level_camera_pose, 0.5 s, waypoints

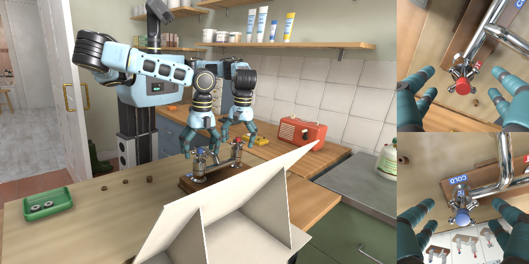R 19 293 642, 1 100 0, 92 -1 38, 80, tips 19 -48 131, 19 49 131, -19 48 131, -19 -48 131. L 161 297 752, 0 100 0, -92 0 39, 80, tips 19 48 131, 19 -48 131, -19 -48 131, -19 48 131. Base. Camera 446, 2 34 94, 100 -5 0
R505573410501600500592499538080t500500500i500500500m500500500r500500500 L540574438500600500408500539080t500500500i500500500m500500500r500500500 B500500500

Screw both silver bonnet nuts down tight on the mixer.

R489555415500600500582500558080t500500499m500501500 L540556455500600500408500539081
